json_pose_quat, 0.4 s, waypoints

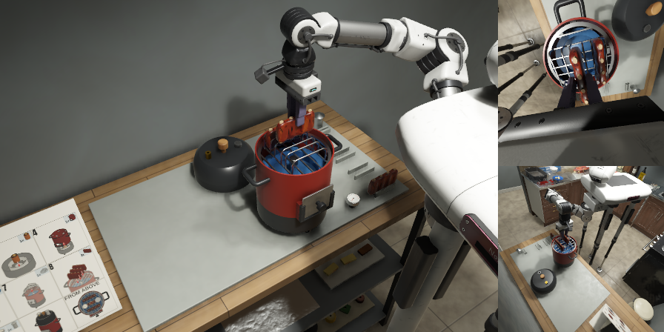R 558 229 355, 0 -1 -100, 97 25 0, 20. Base. Camera -205 546 956, 71 -18 -68, -28 -96 -3
{"arm": {"position": [0.558, 0.229, 0.355], "rotation": [0.004, 0.612, 0.791, -0.003], "gripper": 0.020}, "base": [0.000, 0.000, 0.000]}

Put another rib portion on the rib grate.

{"arm": {"position": [0.558, 0.228, 0.351], "rotation": [-0.001, 0.609, 0.794, 0.000], "gripper": 0.018}, "base": [-0.001, 0.000, 0.000]}
